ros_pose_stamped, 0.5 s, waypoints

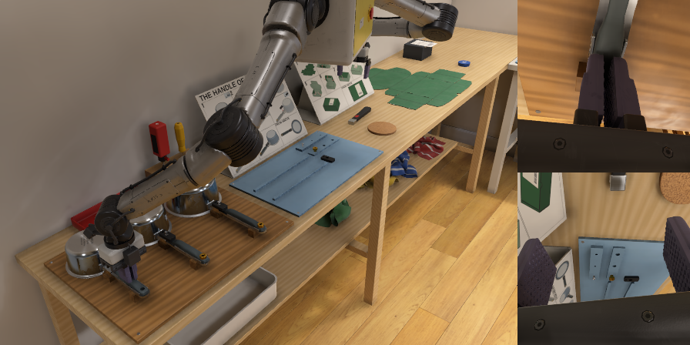R 29 -463 181, 1 14 -99, -100 6 0, 94. L 315 696 52, 0 0 -100, -33 -94 0, 6. Base. Camera -350 1415 865, 34 -79 -51, -93 -37 -4
right_pose: {position: {x: 0.0295, y: -0.4629, z: 0.1812}, orientation: {x: -0.685, y: 0.725, z: 0.047, w: 0.051}}
right_gripper: {position: 0.0940}
left_pose: {position: {x: 0.3147, y: 0.6964, z: 0.0519}, orientation: {x: -0.986, y: 0.170, z: 0.002, w: 0.001}}
left_gripper: {position: 0.0057}
base: {forward: 0.0000, left: 0.0000, turn_left: 0.000}

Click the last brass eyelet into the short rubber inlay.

right_pose: {position: {x: 0.0288, y: -0.4644, z: 0.1823}, orientation: {x: -0.685, y: 0.725, z: 0.047, w: 0.051}}
left_pose: {position: {x: 0.3044, y: 0.6600, z: 0.0743}, orientation: {x: -0.986, y: 0.169, z: -0.002, w: -0.001}}
left_gripper: {position: 0.0319}
base: {forward: 0.0000, left: -0.0001, turn_left: 0.000}
